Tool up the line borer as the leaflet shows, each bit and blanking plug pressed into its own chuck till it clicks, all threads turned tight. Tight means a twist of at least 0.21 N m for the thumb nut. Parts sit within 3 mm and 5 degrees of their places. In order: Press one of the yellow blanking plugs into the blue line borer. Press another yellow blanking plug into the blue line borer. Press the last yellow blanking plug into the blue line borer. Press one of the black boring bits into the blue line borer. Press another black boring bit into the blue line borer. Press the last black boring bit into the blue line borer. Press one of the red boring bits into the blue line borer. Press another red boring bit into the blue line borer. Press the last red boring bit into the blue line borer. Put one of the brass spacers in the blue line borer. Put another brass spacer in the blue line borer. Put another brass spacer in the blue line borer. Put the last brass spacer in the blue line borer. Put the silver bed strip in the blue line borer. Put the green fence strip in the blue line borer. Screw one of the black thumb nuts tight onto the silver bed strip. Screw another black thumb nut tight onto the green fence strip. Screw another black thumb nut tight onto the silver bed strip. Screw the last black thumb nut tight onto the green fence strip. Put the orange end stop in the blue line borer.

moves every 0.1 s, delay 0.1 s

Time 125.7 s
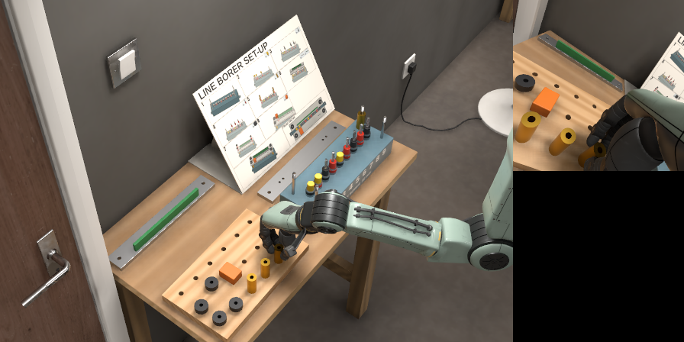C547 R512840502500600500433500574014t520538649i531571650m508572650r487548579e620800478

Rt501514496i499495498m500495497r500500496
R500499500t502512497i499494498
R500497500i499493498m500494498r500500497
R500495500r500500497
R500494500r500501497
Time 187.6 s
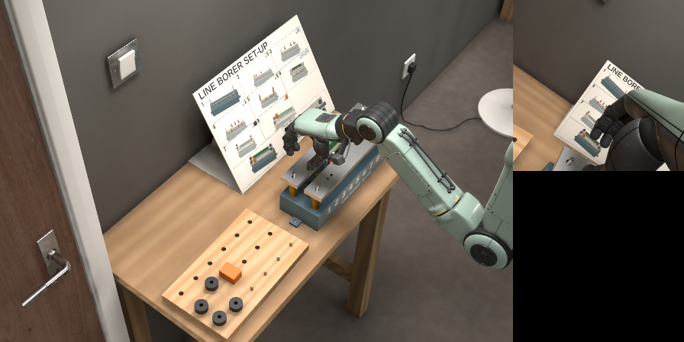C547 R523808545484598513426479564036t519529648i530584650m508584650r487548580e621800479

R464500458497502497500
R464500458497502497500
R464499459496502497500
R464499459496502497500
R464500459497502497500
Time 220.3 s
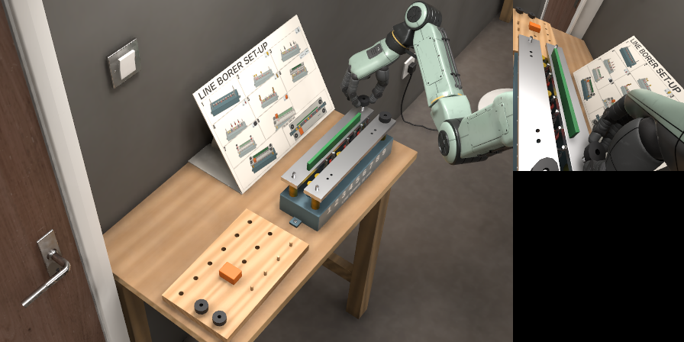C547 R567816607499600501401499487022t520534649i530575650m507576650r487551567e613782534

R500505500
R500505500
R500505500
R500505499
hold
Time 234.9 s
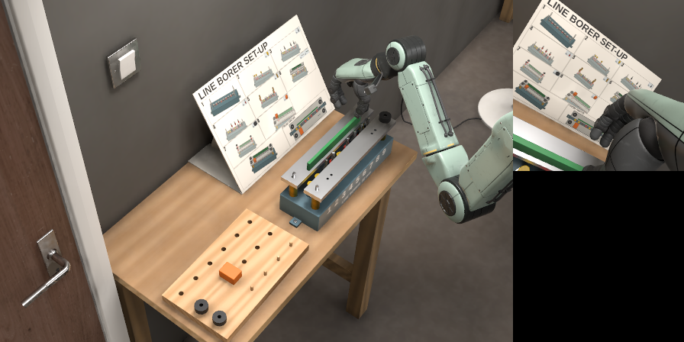C547 R554809588500600501429499570037t519528649i531584650m508584650r487548580e611796504

R467500456499491500500
R468500456499491500500
R468500456499491500500
R467500456499491501500
R467501456499491501500
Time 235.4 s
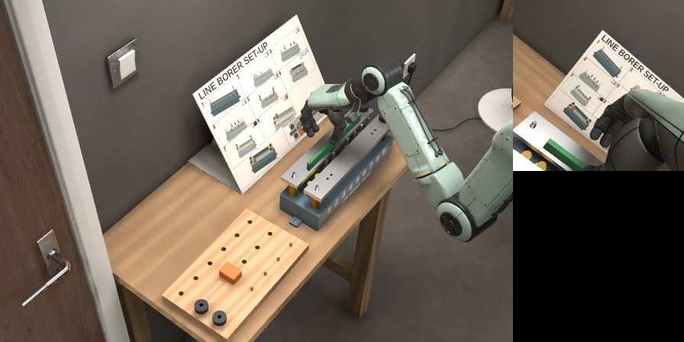C547 R536809563501600500418500558037t519528649i531584650m508584650r487548580e610797494

R468500457499491501500
R468500457499491501500
R468500456499491500500
R467500456499491500500
R467500456500491501500
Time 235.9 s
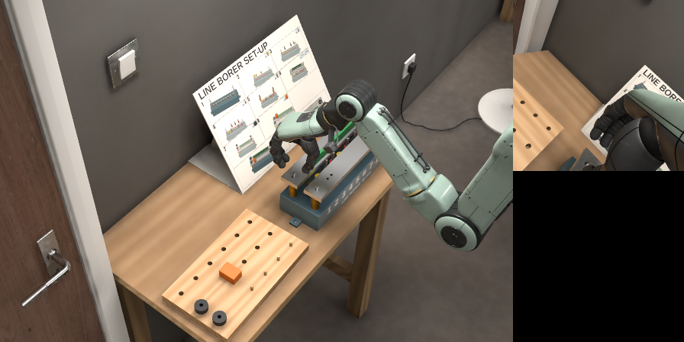C547 R519809539501600500410501543037t519528649i531584650m508584650r487548580e607798489

R467500457500491501500
R468500457499491501500
R468500456499491501500
R467500456499491501500
R467500456499491500500
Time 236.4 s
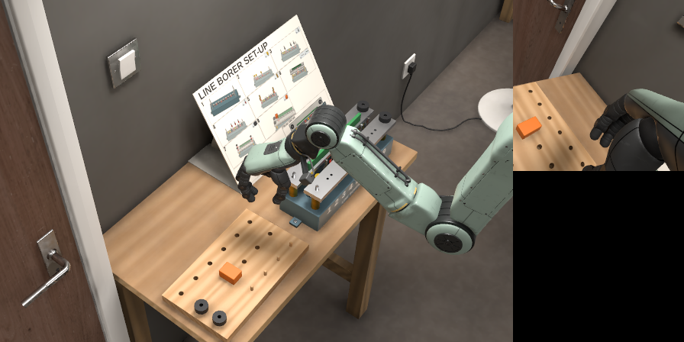C547 R501809514500600501404500527037t519528649i531584650m508584650r487548580e600797486

R467499457499491500500
R467500457499491501500
R468501457499490501500
R469505459500489501500
R471510462500487501500
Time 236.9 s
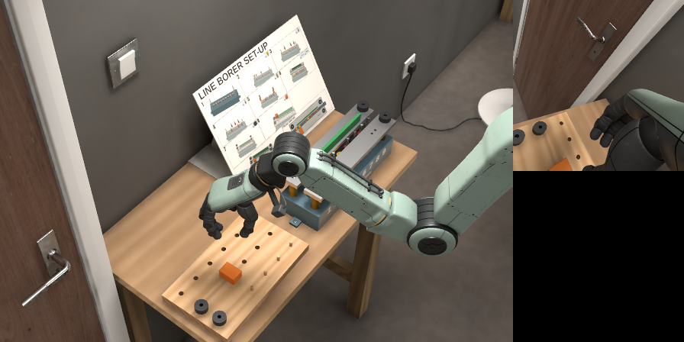C547 R483809489501600500400501509037t519528649i531584650m508584650r487548580e588793482

R474520465499490501500
R477531469
R482542477
R488548485
R494549493
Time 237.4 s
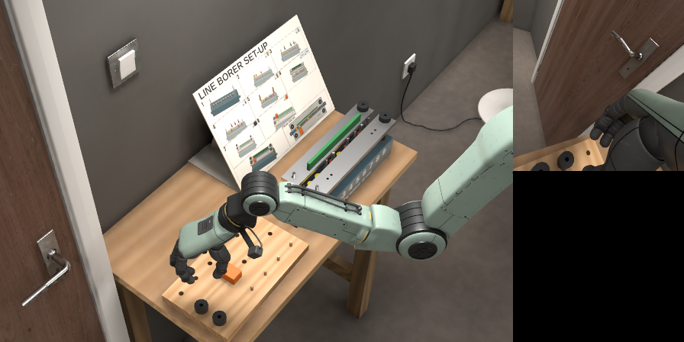C547 R470823470501600500400501496037t519528649i531584650m508584650r487548580e581791477

R498546499
R500536501
R501525501
R500513502500500501500
R500505502
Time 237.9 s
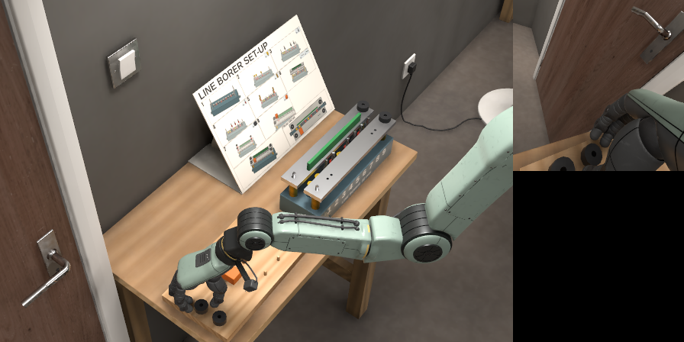C547 R468845468501600500400501496037t519528649i531584650m508584650r487548580e584792476

hold
hold
R500500500t500501500m500499500
Rt500504500i500497500m500495500
Rt500505500i500496500m500495500
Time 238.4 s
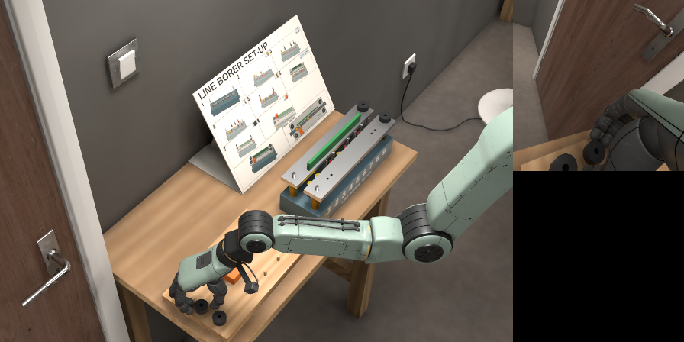C547 R468846468500600500400500495036t519528649i531584650m508584650r487548580e584792477

Rt500505500i500496500m500495500
R500500500t500505500i500496500m500495500
Rt500504500i500496500m500495500
Rt500499500i500498500m500498500
Rt501505498m500498498r500500499
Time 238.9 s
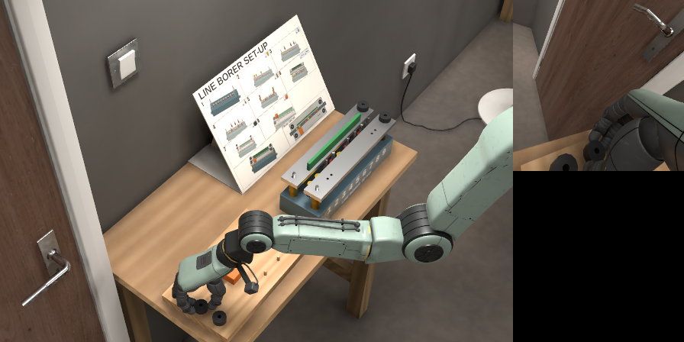C547 R468846468500600500400500496025t519534649i531578650m508577650r487548580e584792477

Rt501512497i499496499m499496498r500500497
Rt501517495i499494498m499494497r500500496
R500499500t501515496i499493498r500500496
R500497500i499492498m500493498r500500497
R500495500r500500497
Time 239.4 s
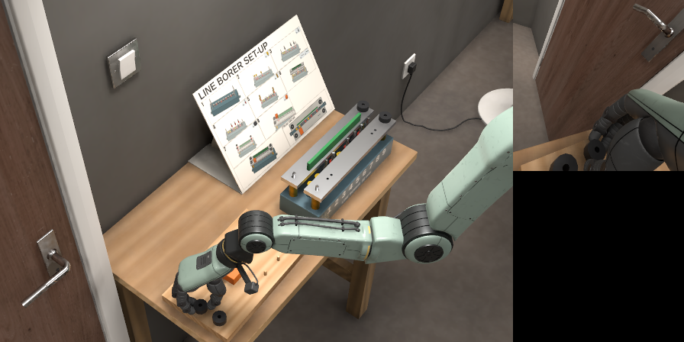C547 R468846468500600500400500496022t520536648i531579650m508576649r487548575e584792477

R500493500r500500497
R501486500r500501497
R501477500r500501497
R503465503
R506455507r500501497
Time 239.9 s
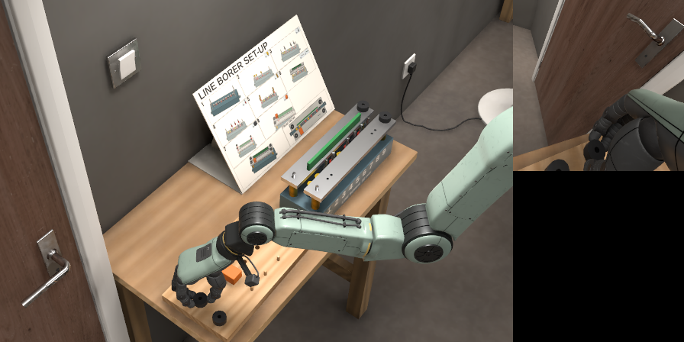C547 R469837468500600500400500496022t520536648i531578650m508576650r487549570e584792477

R513454513500500500500
R519457519
R526466526r499502499
R531475532
R534486535
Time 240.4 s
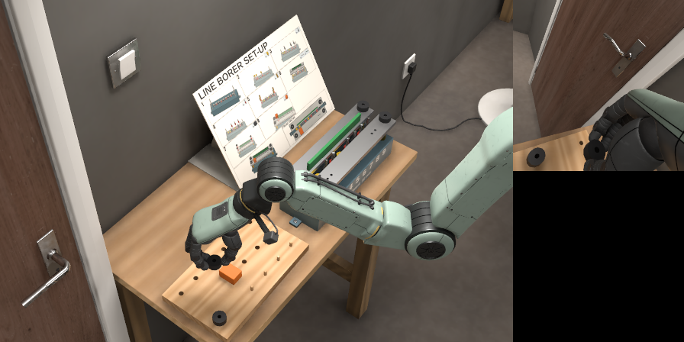C547 R479815478499600500400499496022t520536648i531578650m508576650r486551567e587793479

R536492536
R537497537
R537500537
R537501537
R537501538
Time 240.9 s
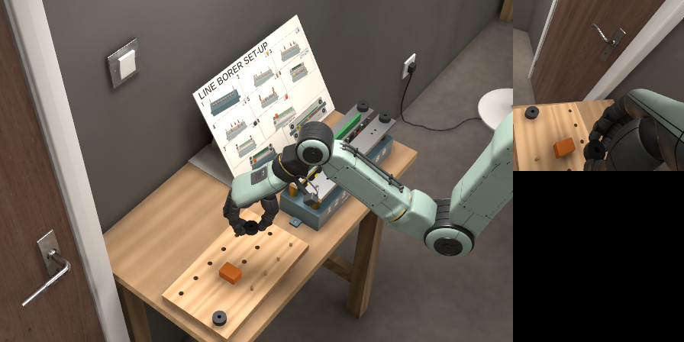C547 R498811499499600500400499496022t520536648i531578650m508576650r486552567e599797484

R537501538
R538501537
R537501537t500513497
R537501537
R537501537
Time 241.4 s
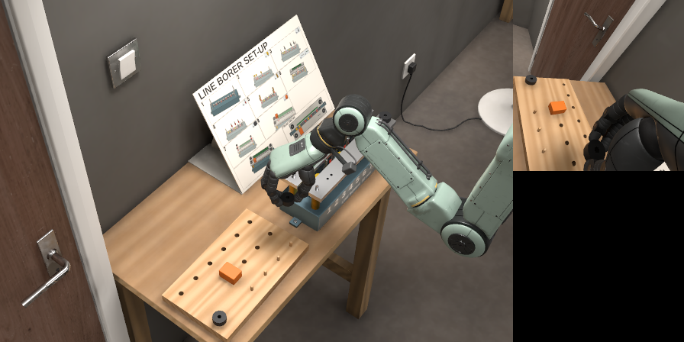C547 R518811520499600500400499495022t519536648i531578650m508576650r486552567e610799486

R534501535
R528502529
R521505522
R512509512
R505512505
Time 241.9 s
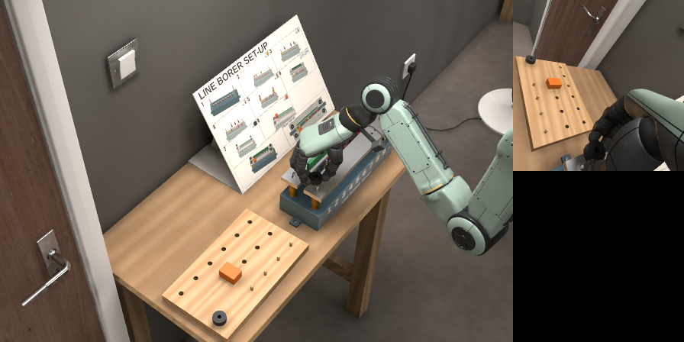C547 R533813535499600500400499495022t519536648i531578650m508576650r486552567e615799488

R501508501
hold
R500500500
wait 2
R501501501
R501502502
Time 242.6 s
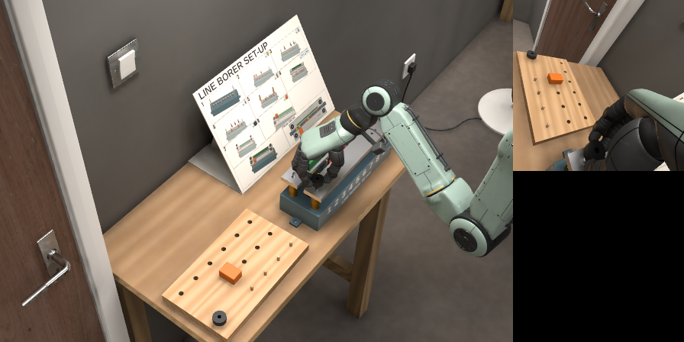C547 R534816536500600500400500496022t519536648i531578650m508576650r486552567e616799487

R501503502
R500504501
R500505500
R500505499
R500506499
